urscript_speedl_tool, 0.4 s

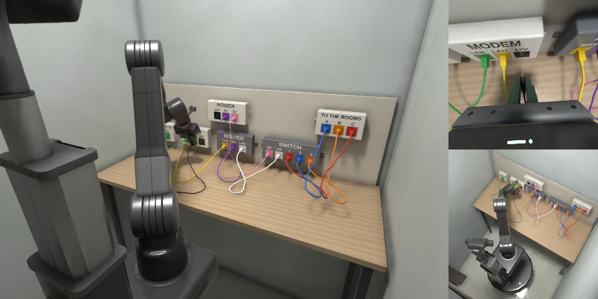R -162 450 1150, 21 88 43, 90 0 -44, 10. Base. Camera 555, -1 39 92, 100 2 0

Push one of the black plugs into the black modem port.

speedl(in_tool([0.039, 0.003, 0.046, -0.03, -0.02, 0.04]), a=5)
rq_move(255)
set_base([0.000, 0.000, 0.000])
